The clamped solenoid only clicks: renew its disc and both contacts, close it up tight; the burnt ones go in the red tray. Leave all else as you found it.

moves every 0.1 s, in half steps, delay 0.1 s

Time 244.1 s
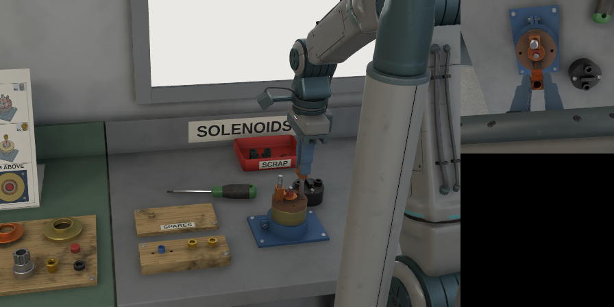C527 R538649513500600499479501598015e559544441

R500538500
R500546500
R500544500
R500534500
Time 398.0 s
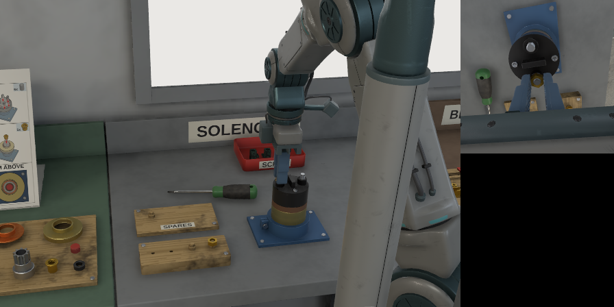C527 R527651510501600500513500401017e541547437

R500500500498502500510
hold
hold
hold
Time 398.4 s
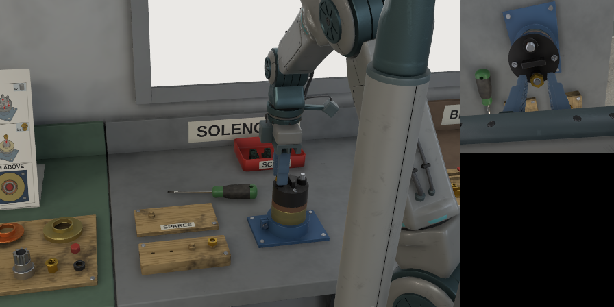C527 R527651510501600499512499401027e541547437

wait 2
R500488500
R498476498500494500500
R489470492502470502500
R477478481500444502500
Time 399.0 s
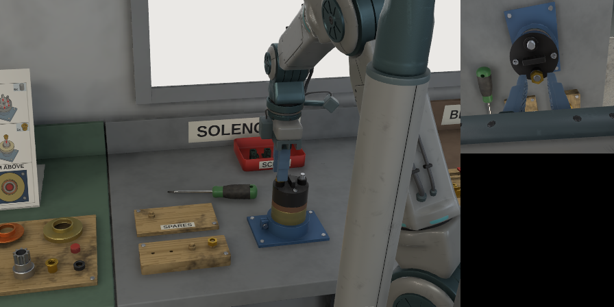C527 R525647509500600500524500403027e543546436

R464492473500418500500
R453508467500404498500
R448520465500398500500
R448526465500396500500
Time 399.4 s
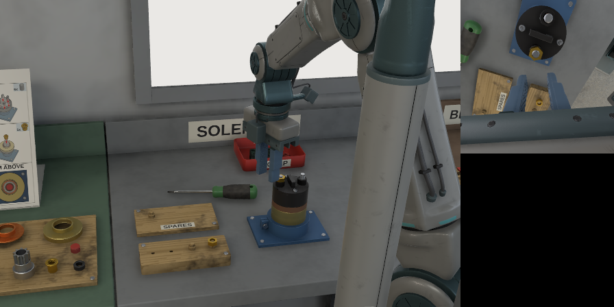C527 R516649503500600500578500438027e545545434

R451528467500396500500
R451532467500396500500
R453534467500396500500
R455536468498396500500
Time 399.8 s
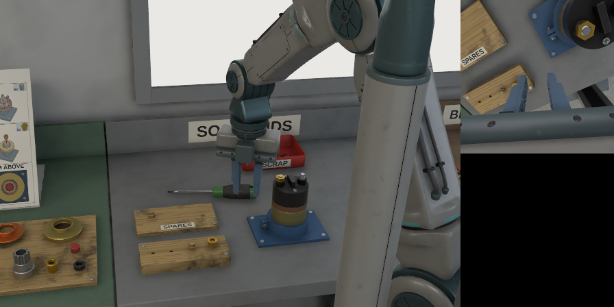C527 R507655497501600500600499497027e543545435

R457538468500396500500
R457540470500396500500e480510513
R459542472500398500500e478512515
R462542475500402500500e481514519
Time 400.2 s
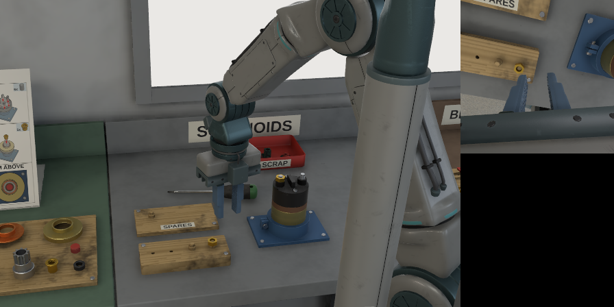C527 R498664490501600500572500570027e540547438

R473534482500424500500
R482522488500450502500
R491512493498474502500
R495508497498486500500
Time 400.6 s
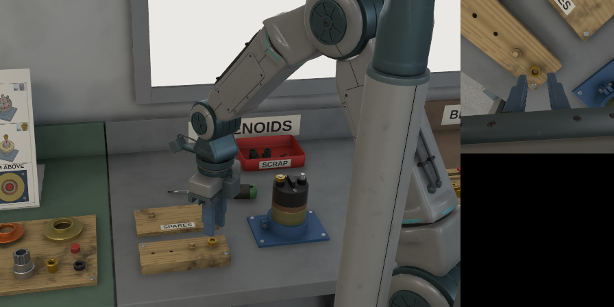C527 R494668488500600499546501589027e538549441

hold
hold
hold
hold
hold
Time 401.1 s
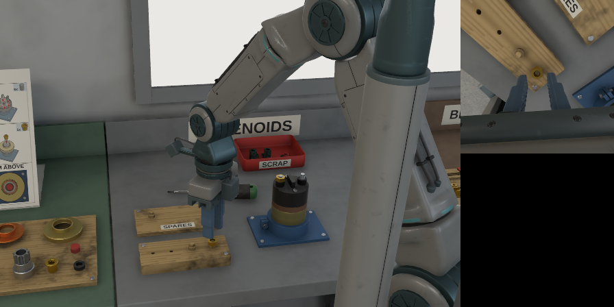C527 R494668488500600499544501590027e538550441

R500512500
R500526500
R498534500
R498532500
R500520500
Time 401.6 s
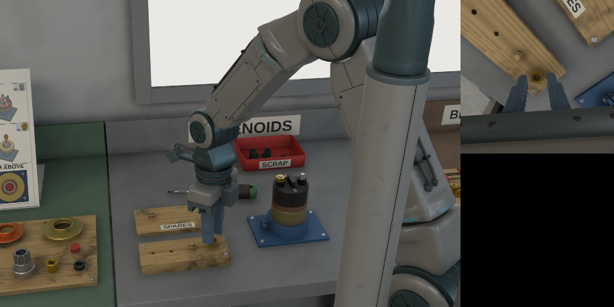C527 R494674488500600499544501590027e535552444

hold
hold
R500498500502500500473
hold
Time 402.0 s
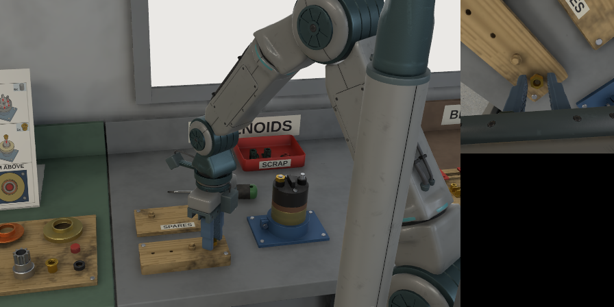C527 R494675488500600500544500590016e535552444

hold
hold
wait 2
R500488500
R500472500500496500500
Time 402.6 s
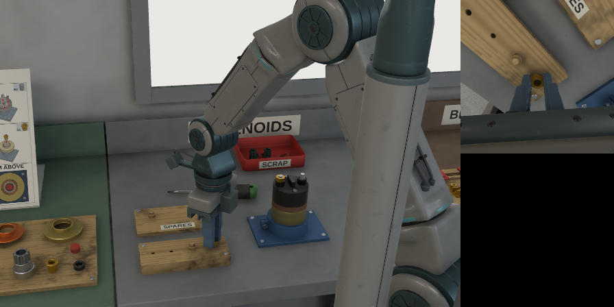C527 R494674488501600500544500590016e535552444

R504450501500478500500
R511432504500454500500
R526416514498430500500
R544410524498414500500
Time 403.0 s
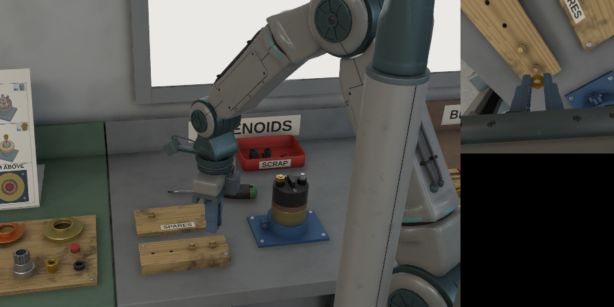C527 R496662489500600500518500598016e542547440

R564416535500408500500
R577428541500406500500
R586444548500404500500
R593456553500402500500
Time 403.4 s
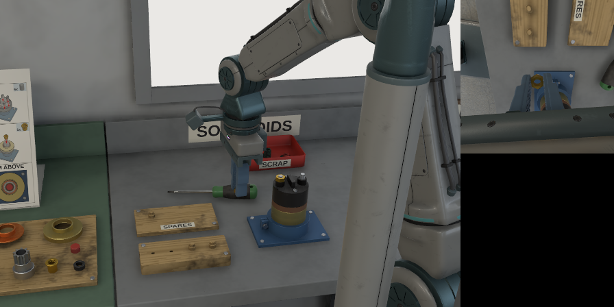C527 R513646499500600499447500585016e554543436

R597470554500404500500
R597480554500406500500
R590492551502412500500
R580500547502422500500
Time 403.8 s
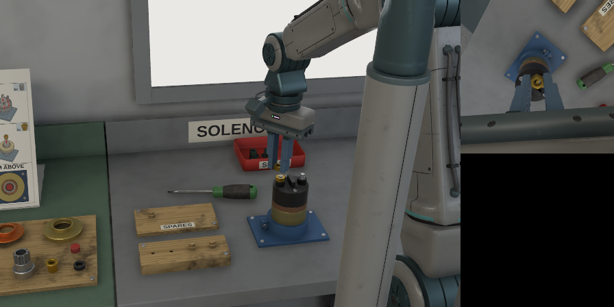C527 R529642508500600499410500544016e561543437

R557506532502444498500
R535506519500466498500
R515504508500482500500
R507502503500492500500
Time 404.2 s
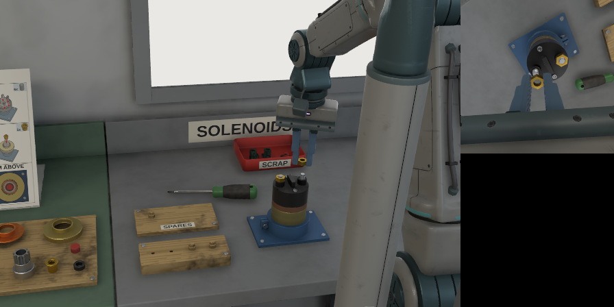C527 R538643513500600499401500516016e564543440

hold
hold
hold
hold
R500508500
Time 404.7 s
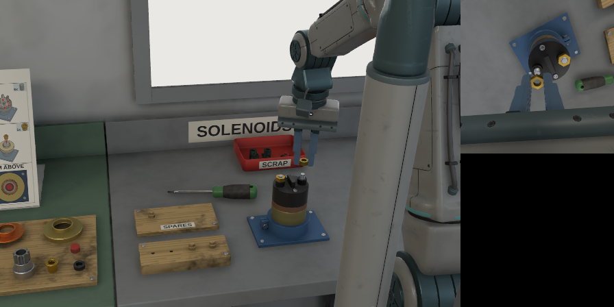C527 R538643513500600499401500516016e564543440

R500518500
R502524500e491504509
R502524500
R500520500
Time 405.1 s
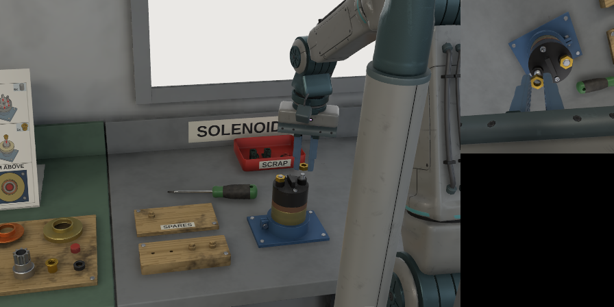C527 R538647513500600499401500516016e563544441

R500516500
R500512500
R500510500
R500508500
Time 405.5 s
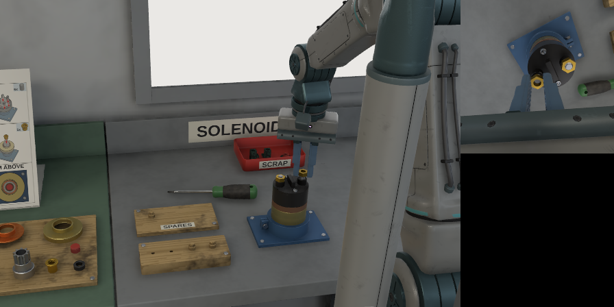C527 R538650513500600499401500516016e562545443

hold
hold
R500504500500526500500
R500504500500554500500
R500504500500586500500
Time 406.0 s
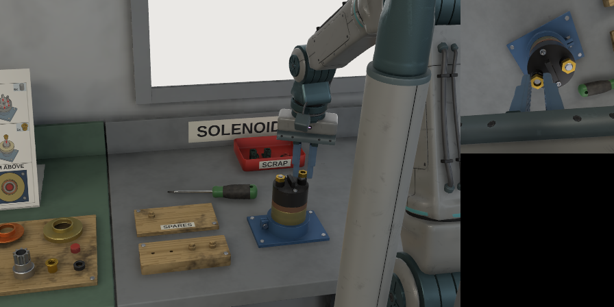C527 R538650513500600500404500527016e562545443

R500504500500606500500
R500504500500618500500
R500504500500622500500
R500504500500622500500
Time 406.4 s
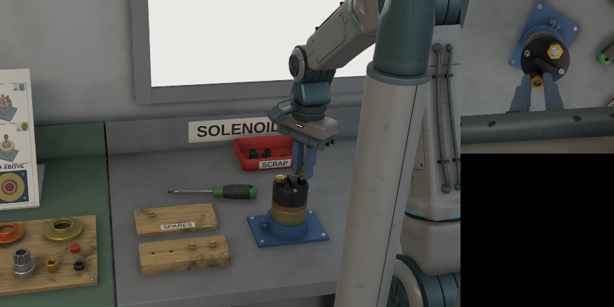C527 R538650513500600500454501589016e559545442

R500504500500622500500
R500504500500622500500
R500504500500622500500
R500504500500622500500
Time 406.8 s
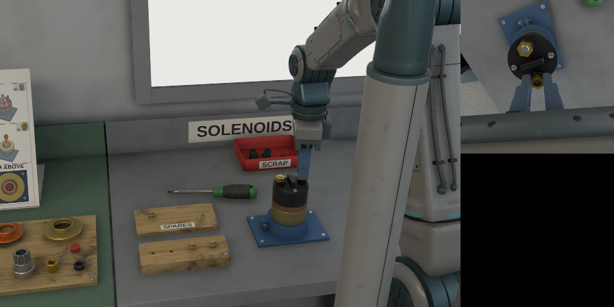C527 R538650513500600500535500594016e557545441

R500504500500622500500e477502497
R500504500500622500500
R500504500500622500500
R500504500500622500500
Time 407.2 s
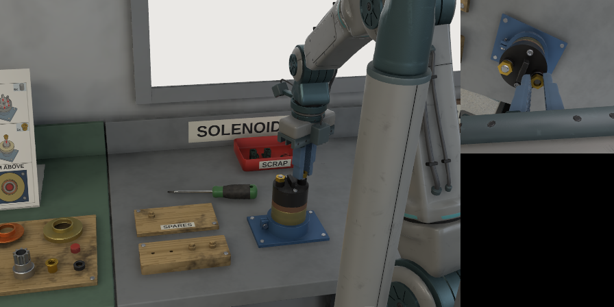C527 R538650513500600500593500538016e553545441

R500504500500622500500
R500504500500622500500
R500504500500622500500
R500504500500622500500
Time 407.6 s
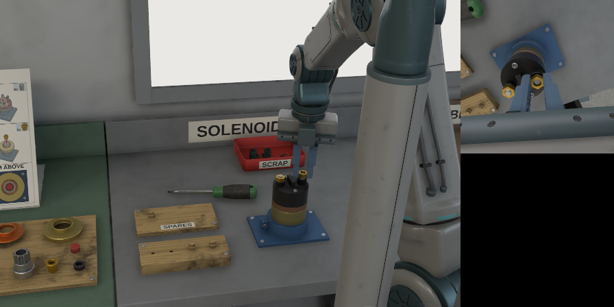C527 R538650513500600499590499457016e550545440

R500504500500622500500
R500504500500620500500e471506494
R500504500500620500500
R500504500500622500500
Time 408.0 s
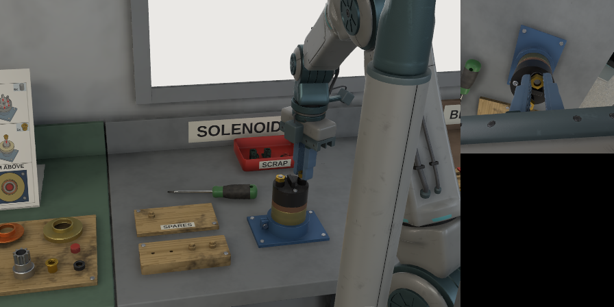C527 R538650513500600499539499408016e545546439

R500504500500622500500
R498504500500622500500
R498504500500618500500
R498504500500602500500
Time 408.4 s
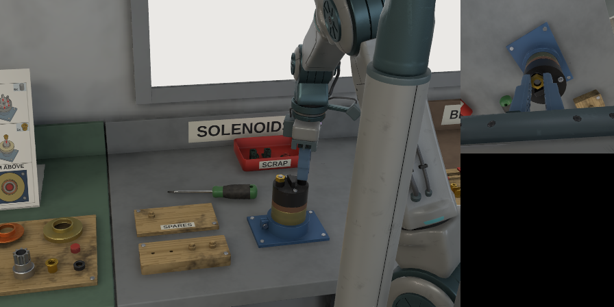C527 R538651513500600499459499409016e540547438

R498504500500578500500
R500504500500546500500
hold
hold
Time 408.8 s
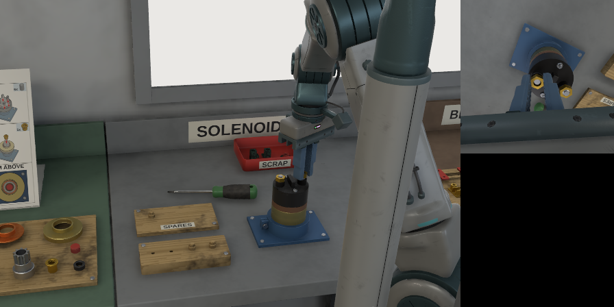C527 R538651513500600499423500437016e538548437

hold
R498504500500500500511
hold
hold
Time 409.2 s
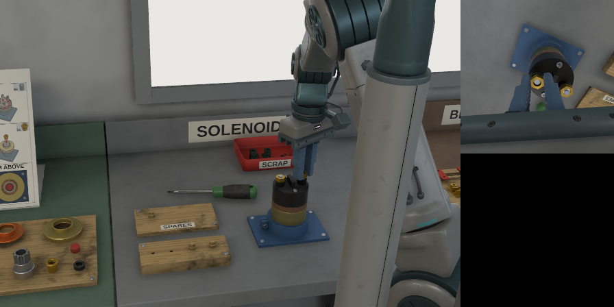C527 R538651513500600499422500437027e537548437

R500500500
R502498500500480500500
R500498500500446500500
R500498500500412500500
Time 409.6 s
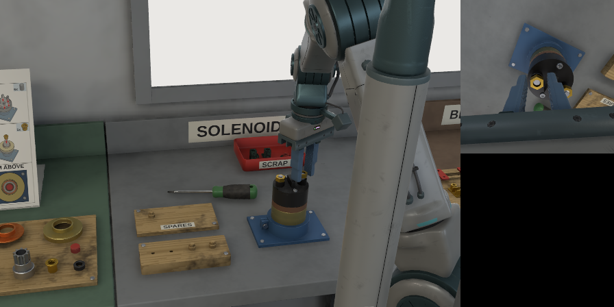C527 R538651513500600499433500426027e539548437

R502500500500392500500
R502500500500382500500
R500500500500380500500
R500498500500380500500
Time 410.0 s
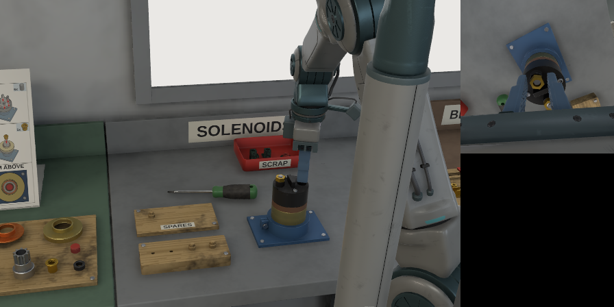C527 R538651513500600499505499400027e545546438

R500498502500380500500
R500498500500380500500
R500500500500380500500
R500500500500380500500e513498504
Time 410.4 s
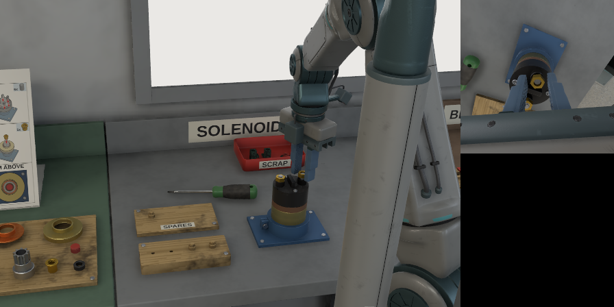C527 R538651513500600500577500436027e549545439

R500500500500380500500
R500500500500380500500
R502500500500380500500
R502498500500380500500
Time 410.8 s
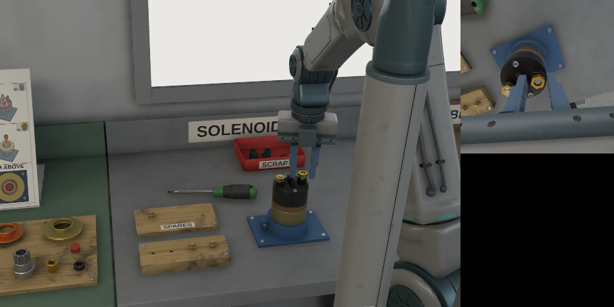C527 R538651513500600500599500514027e552545440

R500498500500380500500
R500500500500380500500
R500500500500380500500
R500500500500380498500
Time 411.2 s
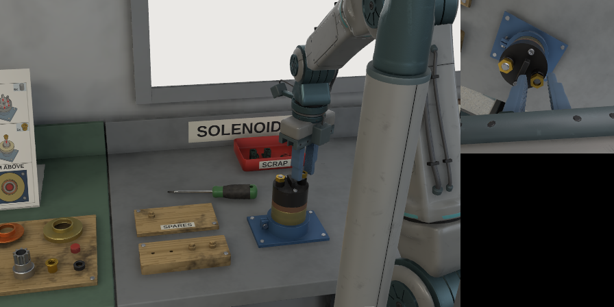C527 R538650513500600500548500588027e556545441

R500498500500380498500
R500498500500380500500
R500500500500380500500
R500500498500380500500
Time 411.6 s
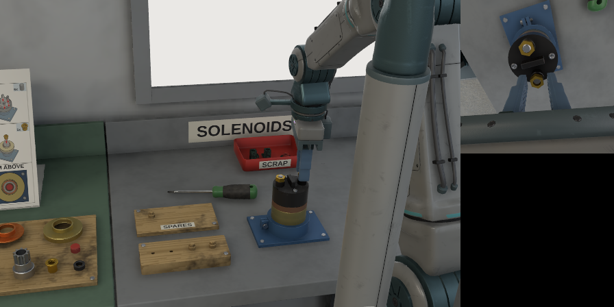C527 R538650513500600500478500597027e559544442

R500500500500380500500e508500501
R500498500500386500500
R500498500500394500500
R502500500500420500500
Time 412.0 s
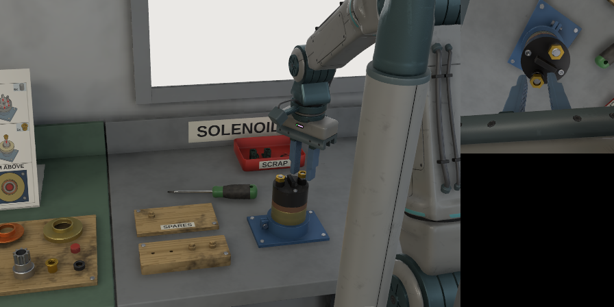C527 R538650513501600500415501553027e561544442

R502500500500458500500
hold
hold
R500500500500500500473
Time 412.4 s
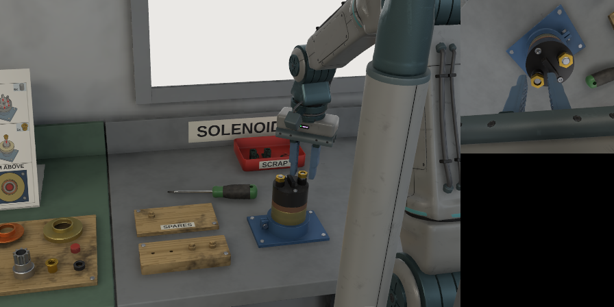C527 R538650513501600500407501536027e562544442

hold
hold
hold
R500500500500520500500
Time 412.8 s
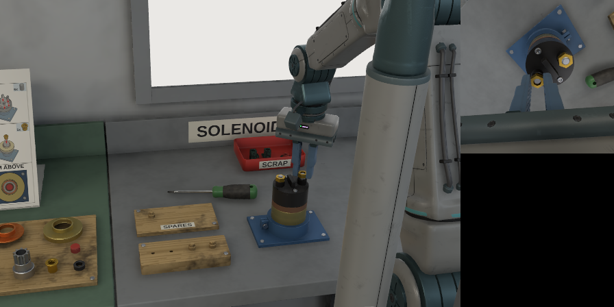C527 R538650513501600500407501536016e562544442

R500500500500556500500
R500500500500590500500
R500500500500610500500
R500500500500618500500
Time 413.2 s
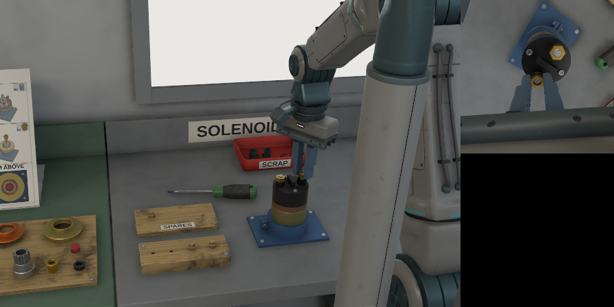C527 R538650513501600500438501578016e560544442

R500500500500620500500
R500500500500620500500
R500500500500620500500
R500500500500620500500
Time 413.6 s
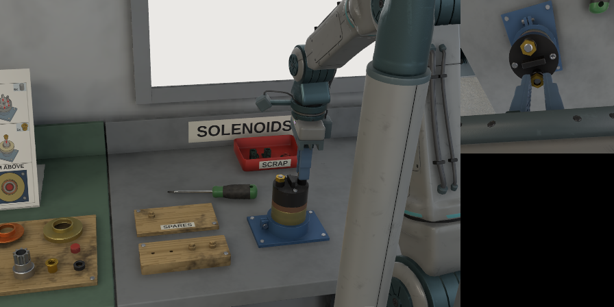C527 R538650513501600499515501599016e557545441

R500500500500620500500
R500500500502620500500e479500493
R500500500502620500500
R500500500500620500500
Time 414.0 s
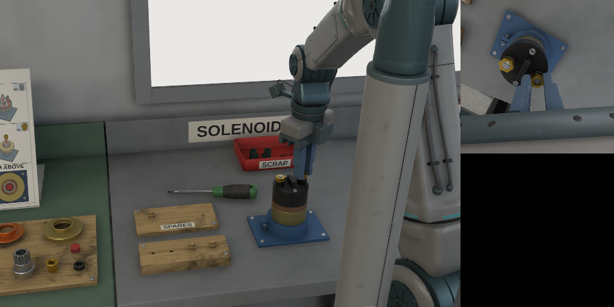C527 R538650513500600500588500547016e554545440

R500500500500620500500
R500500500500620500500
R500500500500620500500
R500500500500620500500
